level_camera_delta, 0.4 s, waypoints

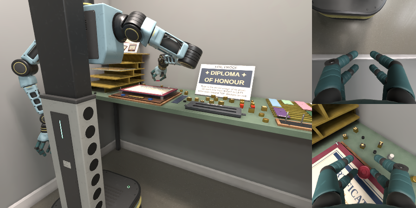R 15 161 1235, -22 65 73, 96 0 29, 44, tips 18 -30 131, 19 30 131, -19 23 132, -19 -23 131. L -677 591 878, -7 98 -17, -39 -19 -90, 25, tips 18 21 131, 19 -21 131, -19 -21 131, -19 21 131. Base. Camera 1074, 0 29 96, 100 -2 0

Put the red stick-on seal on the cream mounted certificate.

R430511418500451501501t500500500i500500500m500493498r500506499 L500500500500500500501t500500500i500499500m500500499r500500500
